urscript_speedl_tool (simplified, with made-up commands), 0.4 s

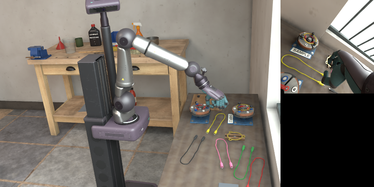R 305 722 1407, -1 100 0, 89 1 -45, 14, tips 17 27 107, 18 67 108, 7 44 74, -10 41 66, -22 39 59. Base. Camera 829, -4 39 92, 99 10 0

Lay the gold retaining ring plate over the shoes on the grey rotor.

speedl(in_tool([-0.083, 0.202, 0.015, 0.00, 0.02, -0.25]), a=5)
rq_move(219)
set_thumb([0.000, 0.000, 0.000])
set_index([0.000, 0.000, 0.000])
set_middle([0.000, 0.000, 0.000])
set_ring([0.000, 0.000, 0.000])
set_little([0.000, 0.000, 0.000])
set_base([0.000, 0.000, 0.000])
